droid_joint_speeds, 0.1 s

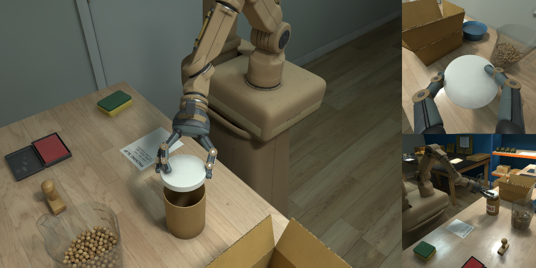R joints 80 34 108 -50 -39 132, 248 -447 152, 60 -64 -48, -69 -72 9, 74, tips 0 -46 123, 10 32 124, -10 53 122. Torso joints 507. Camera 598 -696 627, -58 47 -66, 63 77 0

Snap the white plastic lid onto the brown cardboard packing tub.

[-0.04, 0.03, -0.04, 0.04, 0.03, -0.02, 0.44, 0.000, 0.000, 0.000, 0.000, 0.000, 0.000, 0.000, 0.000, 0.000, 0.000]
